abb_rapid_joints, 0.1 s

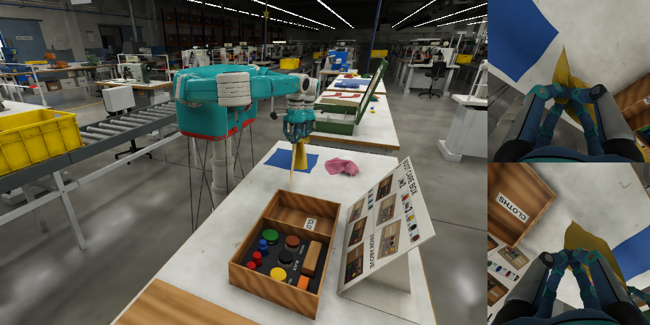R joints 89 51 -76 107 97 -86 -17, 425 -149 269, 1 1 -100, -2 100 1, 0, tips 0 -5 124, 4 0 121, 0 8 125, -7 0 123. L joints 78 26 -63 94 -99 99 83, 423 37 230, 1 1 -100, 100 3 1, 3, tips 0 7 119, 8 0 119, 0 -10 120, -9 0 120. Torso joints 536. Base. Camera 676 -1057 616, -41 80 -43, 89 46 -1
T_ROB_R: MoveAbsJ [88.7,51.1,-75.6,107.3,97.3,-86.1,-16.9], vmax, fine, tool0;
T_ROB_R: g_MoveTo 0.0;
T_ROB_R: Set_thumb [0.0,-5.1,124.0];
T_ROB_R: Set_index [4.3,0.0,120.6];
T_ROB_R: Set_middle [0.0,7.9,125.3];
T_ROB_R: Set_ring [-7.0,0.0,123.3];
T_ROB_L: MoveAbsJ [78.4,26.0,-63.1,94.5,-98.6,98.8,82.7], vmax, fine, tool0;
T_ROB_L: g_MoveTo 2.8;
T_ROB_L: Set_thumb [0.0,6.6,119.1];
T_ROB_L: Set_index [8.3,0.0,119.4];
T_ROB_L: Set_middle [0.0,-9.6,119.8];
T_ROB_L: Set_ring [-9.3,0.0,119.6];
Set_torso [535.6];
Set_base [0.0,0.0,0.0];

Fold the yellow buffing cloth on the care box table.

T_ROB_R: MoveAbsJ [89.0,51.1,-75.3,107.3,97.8,-86.5,-16.8], vmax, fine, tool0;
T_ROB_R: Set_thumb [0.0,19.0,105.8];
T_ROB_R: Set_index [-21.4,0.0,99.7];
T_ROB_R: Set_middle [0.0,-26.1,95.4];
T_ROB_R: Set_ring [25.0,0.0,97.1];
T_ROB_L: g_MoveTo 0.0;
T_ROB_L: Set_thumb [0.0,-5.8,110.8];
T_ROB_L: Set_index [-13.8,0.0,103.4];
T_ROB_L: Set_middle [0.0,13.4,103.5];
T_ROB_L: Set_ring [12.5,0.0,104.2];
